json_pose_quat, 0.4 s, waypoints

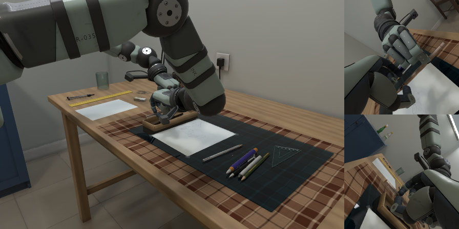R 512 -68 87, 8 53 -84, 0 85 53, 0, tips 15 30 90, 16 45 91, 6 38 54, -8 36 48. L 566 -75 93, 0 -31 -95, 3 95 -31, 12, tips 14 -22 90, 14 -57 92, 5 -36 63, -9 -34 56. Camera 80 -659 376, 60 71 -37, 77 -64 -1
{"right": {"position": [0.512, -0.068, 0.087], "rotation": [0.040, 0.013, 0.960, 0.277], "gripper": 0.000, "thumb": [0.015, 0.030, 0.090], "index": [0.016, 0.045, 0.091], "middle": [0.006, 0.038, 0.054], "ring": [-0.008, 0.036, 0.048]}, "left": {"position": [0.566, -0.075, 0.093], "rotation": [0.004, 0.013, 0.988, -0.156], "gripper": 0.012, "thumb": [0.014, -0.022, 0.090], "index": [0.014, -0.057, 0.092], "middle": [0.005, -0.036, 0.063], "ring": [-0.009, -0.034, 0.056]}}

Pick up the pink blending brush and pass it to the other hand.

{"right": {"thumb": [0.016, 0.033, 0.088], "index": [0.017, 0.042, 0.089], "middle": [0.006, 0.037, 0.054]}, "left": {"position": [0.565, -0.079, 0.083], "rotation": [0.006, 0.019, 0.988, -0.155], "gripper": 0.011, "thumb": [0.014, -0.023, 0.090], "index": [0.014, -0.056, 0.092]}}
